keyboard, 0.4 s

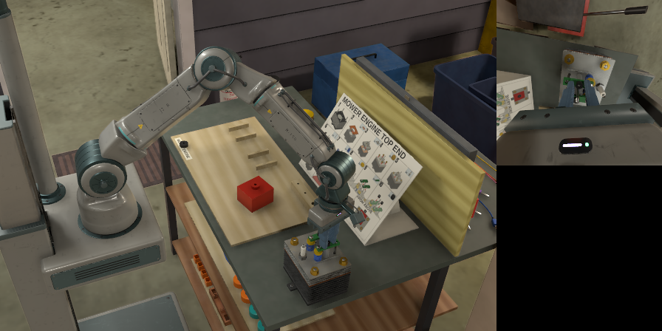R 198 1053 1025, 0 100 0, -79 0 -62, 19. Base. Camera 1926, 0 62 78, 100 0 0

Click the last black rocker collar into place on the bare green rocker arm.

> r9
